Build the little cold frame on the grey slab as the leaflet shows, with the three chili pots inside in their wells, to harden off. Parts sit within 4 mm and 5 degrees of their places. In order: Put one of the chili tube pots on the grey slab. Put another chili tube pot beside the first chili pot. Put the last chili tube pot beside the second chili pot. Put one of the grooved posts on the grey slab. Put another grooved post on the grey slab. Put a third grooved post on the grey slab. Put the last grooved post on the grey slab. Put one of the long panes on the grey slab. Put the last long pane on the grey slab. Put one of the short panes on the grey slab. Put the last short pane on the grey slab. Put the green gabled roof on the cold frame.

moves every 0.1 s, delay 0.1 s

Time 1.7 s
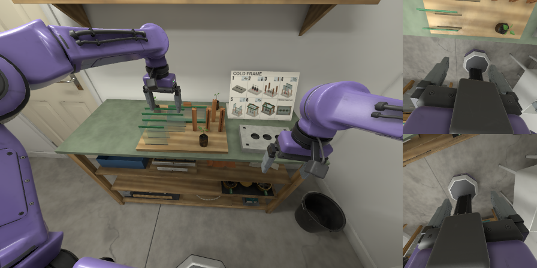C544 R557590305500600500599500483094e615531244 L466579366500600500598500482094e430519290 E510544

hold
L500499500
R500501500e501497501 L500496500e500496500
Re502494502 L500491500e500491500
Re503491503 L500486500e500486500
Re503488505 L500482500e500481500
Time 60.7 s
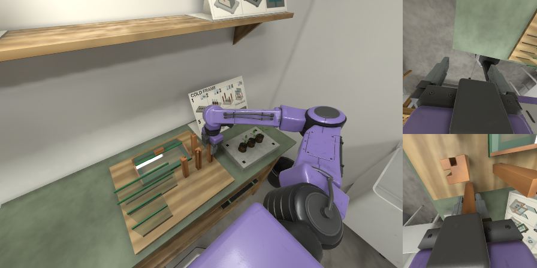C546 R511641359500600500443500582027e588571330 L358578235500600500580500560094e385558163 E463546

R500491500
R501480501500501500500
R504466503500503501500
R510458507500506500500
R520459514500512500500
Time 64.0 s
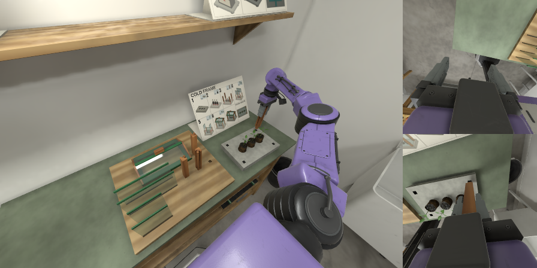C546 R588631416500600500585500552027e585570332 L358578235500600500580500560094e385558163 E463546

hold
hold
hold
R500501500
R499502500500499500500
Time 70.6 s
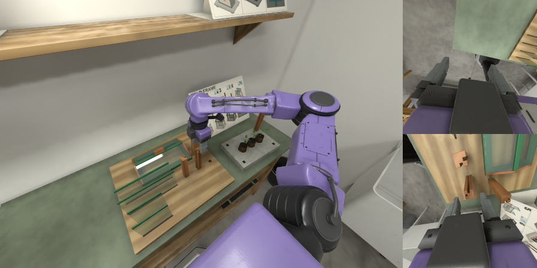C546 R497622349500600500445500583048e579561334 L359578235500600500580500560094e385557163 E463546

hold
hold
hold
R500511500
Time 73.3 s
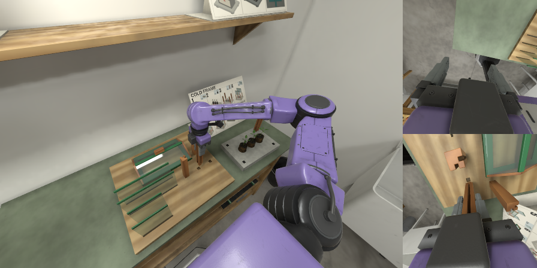C546 R498630351499600500448499585027e580564334 L359578235500600500580500560094e385558163 E463546

R535482539500524499500
R536484540500524499500
R537485540500525500500
R536485540500525500500
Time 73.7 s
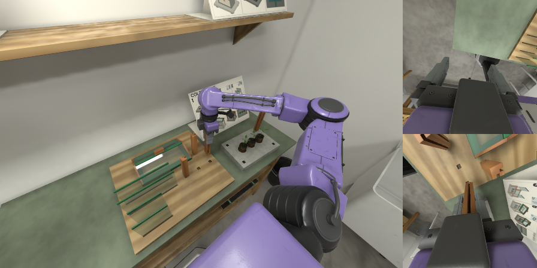C546 R508623362499600500470500596027e586565330 L358578235500600500580500560094e385558163 E463546

R536485540500525500500
R537486540500525499500e506504496
R537485540500525499500e505505497
R536485540500525500500e502503499
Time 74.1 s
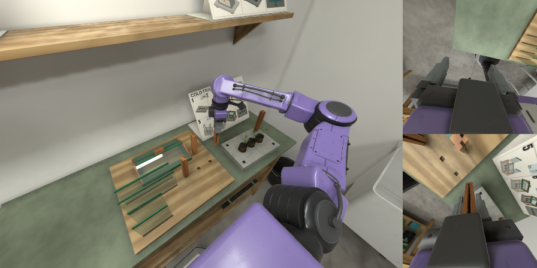C546 R520618375499600500497500600027e590566328 L358578235500600500580500560094e385558163 E463546

R536485540501525500500
R536485540501525500500
R536485540501525499500
R536485540500525499500
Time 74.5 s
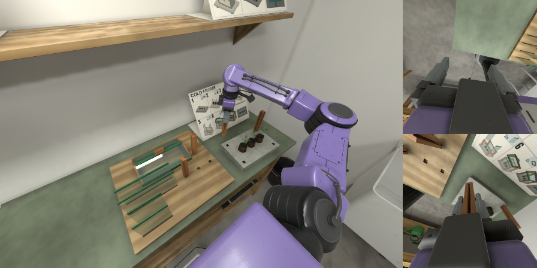C546 R531614388499600500524500597027e590566328 L358578235500600500580500560094e385558163 E463546

R536485540500524499500
R535485539500524500500
R533486537501523500500
R528488531501519500500
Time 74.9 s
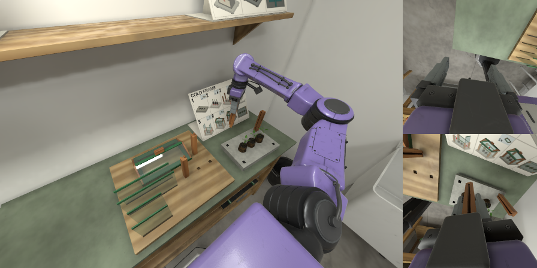C546 R543609400499600499549501587027e587564330 L359578235500600500580500560094e385558163 E463546

R522490523501515500500
R513494514
hold
hold
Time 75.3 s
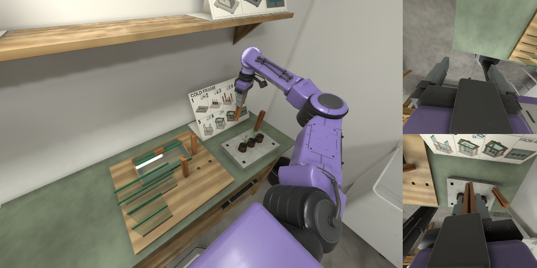C546 R550606408499600500564501577027e583561332 L358578235500600500580500560094e385558163 E463546

R501499501
hold
hold
B500500499
B500500490
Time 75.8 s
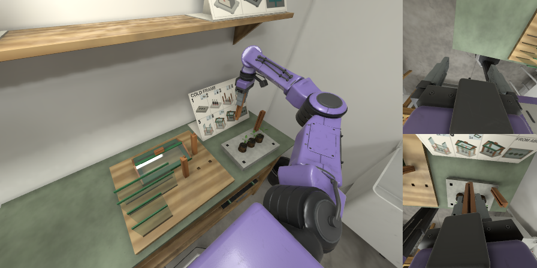C546 R551606409499600500565500576027e583561332 L358578235500600500580500560094e385558163 E463546

B500500474
R502500500 L501500501 B500500455
L502499502 B500500442
R504501501 B500500436
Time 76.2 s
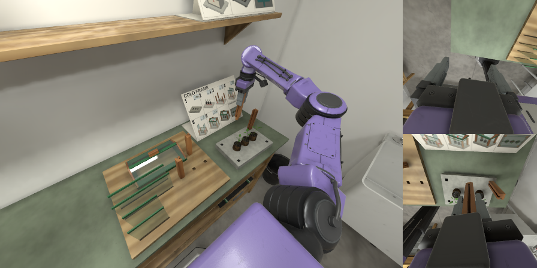C546 R551605409500600500565500576027e583561332 L359578235500600500580500560094e386558163 E463546

R503501500500501500500 L501499502 B500500437
L500500500 B500500444
B500500456
R498498499 B500500474
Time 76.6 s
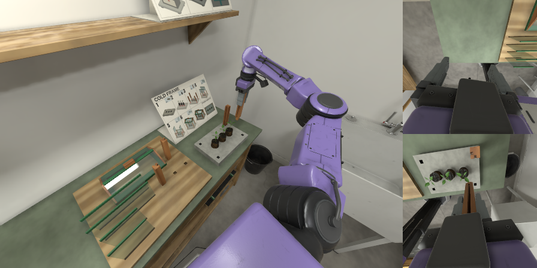C546 R551606409499600500565501576027e583561331 L358578235500600500580500560094e384557163 E463546

R497499500 L499500498
R496499500500499499500 L499500498
hold
hold
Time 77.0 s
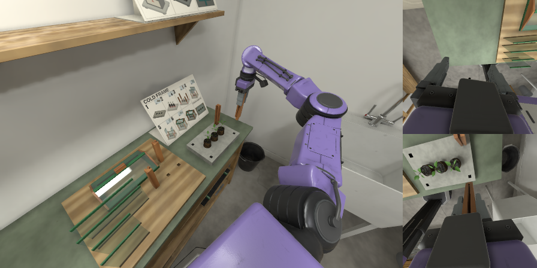C546 R551606409499600500566500576027e582561332 L358578235500600500580500560094e385557163 E463546

hold
hold
hold
hold
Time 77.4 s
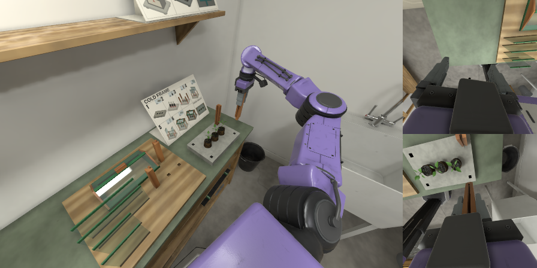C546 R551606409500600500565500576027e582561332 L359578235500600500580500560094e385558163 E463546

hold
R501509499
R502520499
R504536499
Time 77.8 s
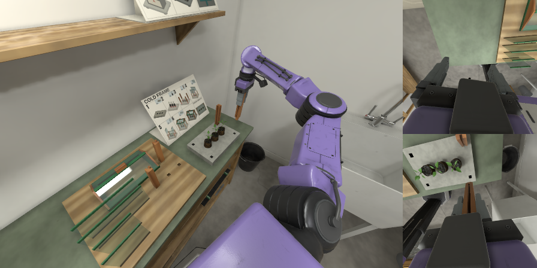C546 R551606409500600500565500576027e583561332 L359578235500600500580500560094e385558163 E463546

R504547500
R504553499
R503553499
R502545499501501501500
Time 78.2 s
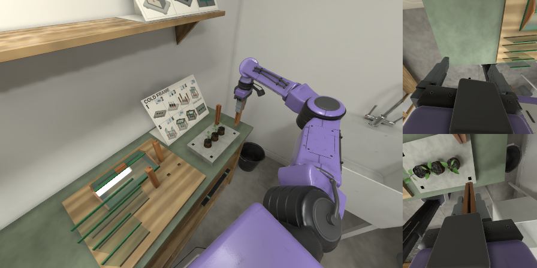C546 R552619409500600500565500576027e584565332 L359578235500600500580500560094e385558163 E463546

R501535499
R501521500
hold
hold
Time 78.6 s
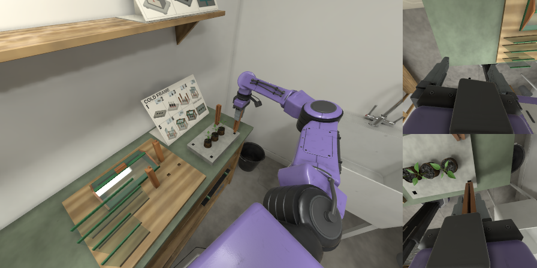C546 R552631409500600500566500576027e585567331 L359578235500600500580500560094e385557163 E463546

hold
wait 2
R500501500
R499503500
R499505500
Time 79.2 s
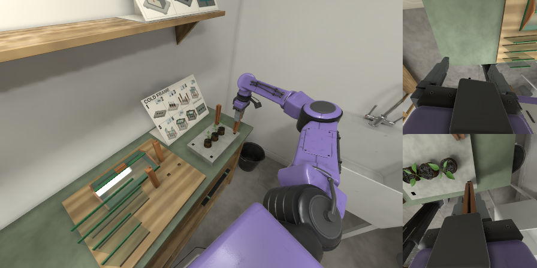C546 R552632409499600501566500575027e585568332 L359578235500600500580500560094e385558163 E463546

R500506500
R500507500
R500508500
R500508500
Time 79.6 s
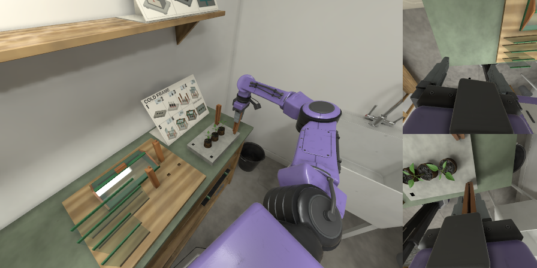C546 R552634409499600501566500575027e585568332 L359578235500600500580500560094e385557163 E463546

R500508500
R500507500
R500507500
R500507500
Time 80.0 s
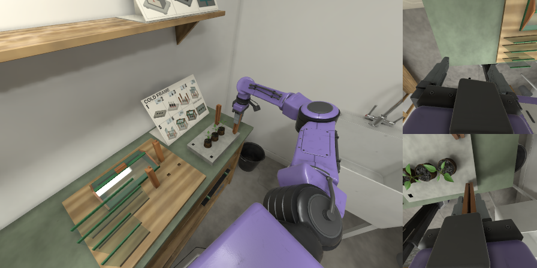C546 R552637409499600501566500575027e584568332 L359578235500600500580500560094e385557163 E463546

R500508499
R500508500
hold
hold
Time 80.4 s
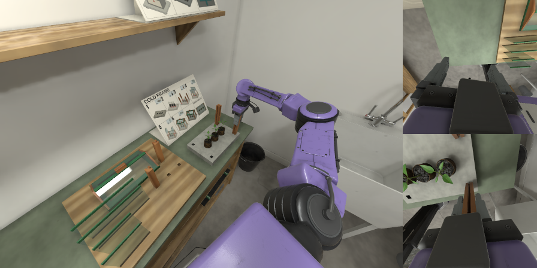C546 R552639409499600501566500575027e584569332 L359578235500600500580500560094e385558163 E463546

hold
hold
R500502500500500500515
hold
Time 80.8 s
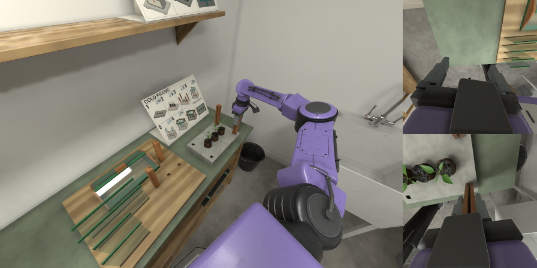C546 R552639409500600501566500575027e584569333 L359578235500600500580500560094e385558163 E463546

hold
hold
hold
hold
hold
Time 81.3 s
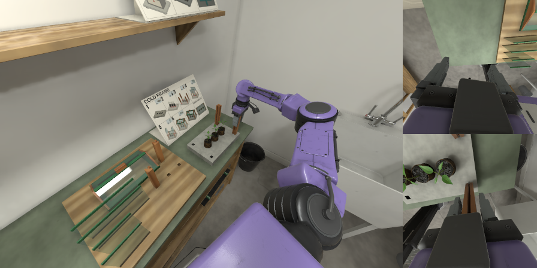C546 R552640409500600501566500575042e584569332 L359578235500600500580500560094e385557163 E463546

R500498500
R500488500
R500476500
R500459499
R497449498500498500500e504492496
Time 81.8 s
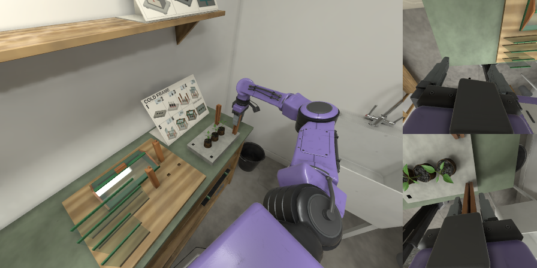C546 R552637409500600501566500575042e584568332 L359578235500600500580500560094e385557163 E463546

R485451492500493500500e502492498
R471460486499487500500e498494501
R457476480499481499500e495493502
R450488477499478499500e492493504
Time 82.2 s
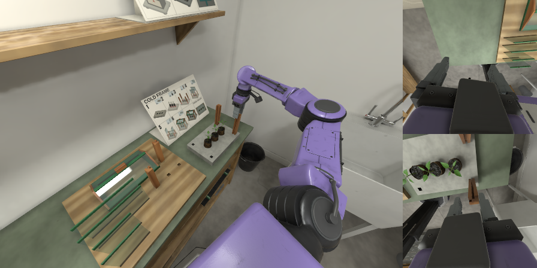C546 R548623407499600501561500579042e585566331 L359578235500600500580500560094e385557163 E463546

R446496475500476499500e491495505
R445500475500476500500
R445501474500476500500
R445501474499476500500
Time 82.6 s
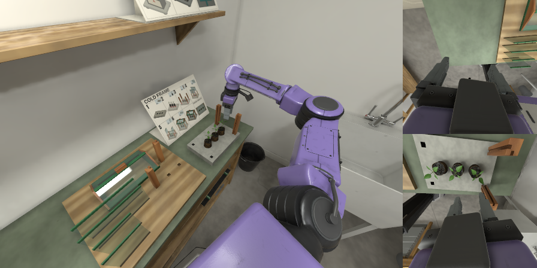C546 R533620400500600501540499592042e583564332 L359578235500600500580500560094e385558163 E463546

R445502474499476500500
R444502474499475500503
R444502474500475500500
R444501474500475501500
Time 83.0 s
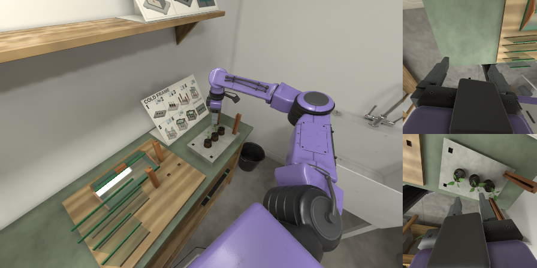C546 R515620392500600500515500599045e577562335 L359578235500600500580500560094e385558163 E463546

R445501474500476501500e472497510
R445501474500476501500
R445502474500476500500
R444502474500476500500
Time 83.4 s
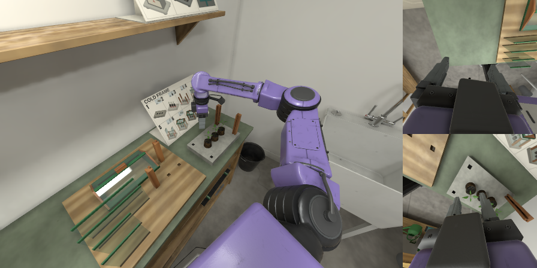C546 R498621384500600500488500599045e568560339 L359578235500600500580500560094e385558163 E463546

R444502474500476500500
R444501474500475500500e460499506
R445501474500475500500e459501505
R445501474500475500503e458503503
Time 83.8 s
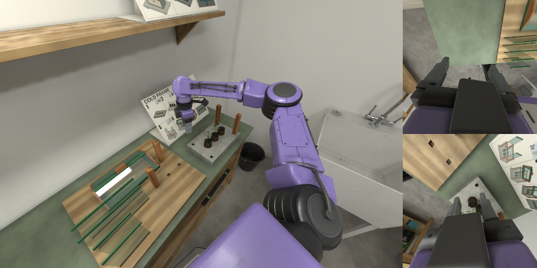C546 R480621376501600500463500593045e556558341 L359578235500600500580500560094e385558163 E463546

R445502474500476501500
R445502474500476501500
R446502474500477501500
R449501476500478500500
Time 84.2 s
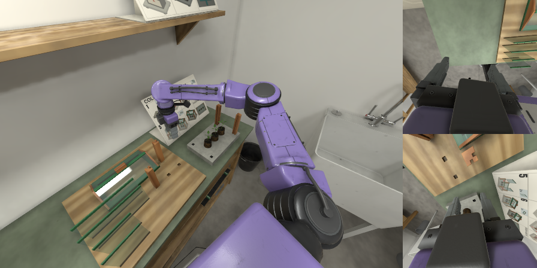C546 R463622368501600500439500579048e542559342 L359578235500600500580500560094e385557163 E463546

R457501480500481500500e461507495
R468501485500486500500e472506495
R481501491500491501500
R491500495
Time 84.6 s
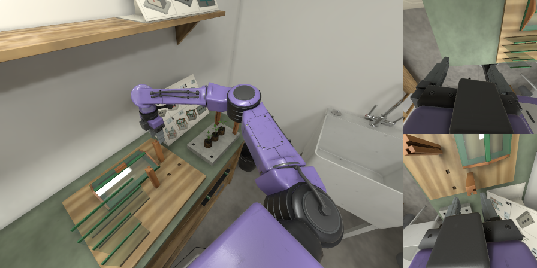C546 R449622362501600500424501564048e529560340 L359578235500600500580500560094e385557163 E463546

hold
hold
hold
hold
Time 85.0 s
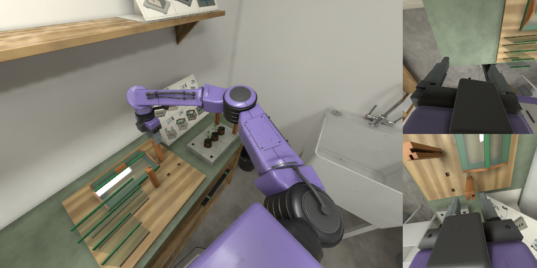C546 R446622360500600500421500561048e527560340 L359578235500600500580500560094e385557163 E463546

R499512501
R499524501
R500538501
R500544500
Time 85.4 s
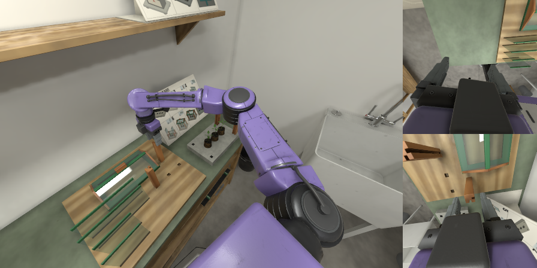C546 R446626361500600500421500561048e527561340 L359578235500600500580500560094e385557163 E463546

R500542500e498520502
R500535500e497520502
R500523500
R500514500
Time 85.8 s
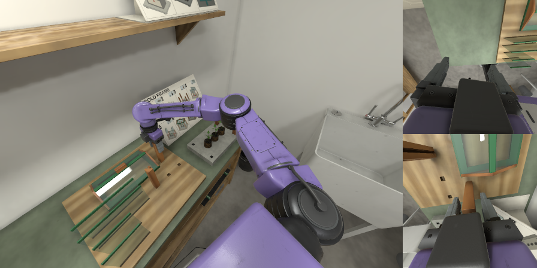C546 R446639361500600500421500561048e526567340 L359578235500600500580500560094e385558163 E463546

hold
hold
hold
R501500500500500500460
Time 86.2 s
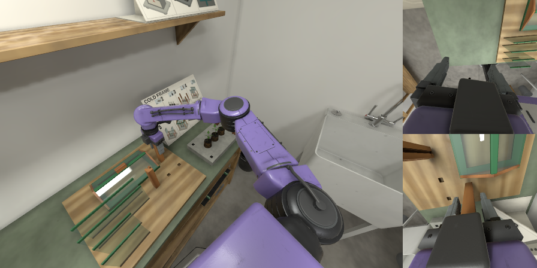C546 R446641361500600500421500561048e526570341 L359578235500600500580500560094e385558163 E463546

R501500500500500500460
R501500500500500500463
hold
R500500500
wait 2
R500491500
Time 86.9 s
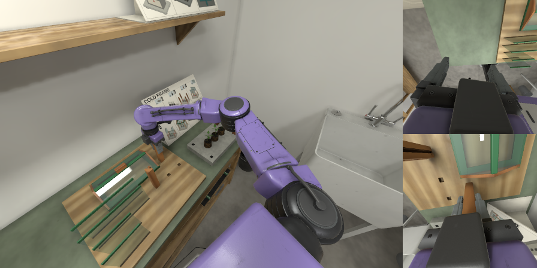C546 R446641361500600500421500561027e526570341 L359578235500600500580500560094e385558163 E463546

R500480500500501500500
R503467501500503500500
R506460503500507500500
R512467506500512500500
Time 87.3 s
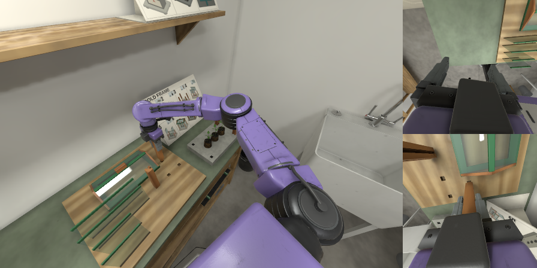C546 R446635361500600500422500563027e526567341 L359578235500600500580500560094e385558163 E463546

R516478510500518500500e514489502
R520489512500522500500
R521494514499524500500
R522497514499524500500
